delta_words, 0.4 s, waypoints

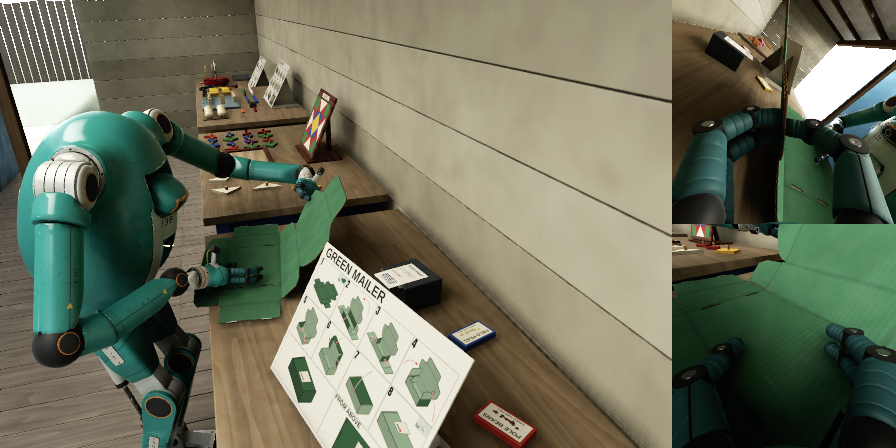R -285 702 1220, 59 30 75, 80 -9 -59, 92, tips 0 -55 145, 12 54 146, -12 54 147. L -100 590 1448, 12 2 -99, -78 -61 -11, 0, tips 0 7 128, 12 -8 129, -12 -9 130. Base. Camera 1500, -1 42 91, 100 3 0

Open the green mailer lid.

R down 8 near 1 tipnear 2 open 1t500497500i500500500m500498500 L left 50 up 20 near 10 tipaway 1 cw 2 tipright 20t500485488i500512492m500513494 B500500500
